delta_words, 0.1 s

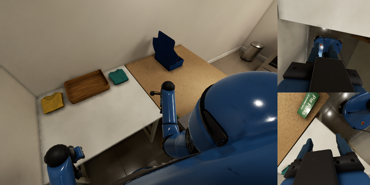R 171 771 474, -1 100 0, -12 -1 -99, 74. L -314 713 130, -8 99 14, 85 0 52, 31. Base. Head -31 52. Camera 946, 0 78 62, 100 0 0

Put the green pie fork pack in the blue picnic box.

R right 16 down 8 away 7 cw 8 tipright 1 L right 0 B500500500
